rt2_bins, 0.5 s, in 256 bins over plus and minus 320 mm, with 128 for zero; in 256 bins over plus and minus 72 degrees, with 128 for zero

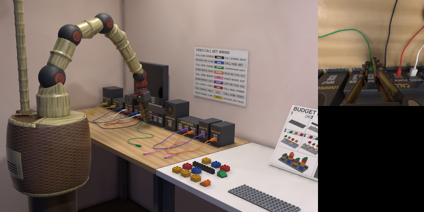R 699 74 853, 19 -2 -98, 8 100 -1, 11. Base. Camera -853 -1718 1451, 66 72 -21, 74 -68 0

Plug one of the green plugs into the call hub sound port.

0 129 128 128 128 128 128 255 128 128 128
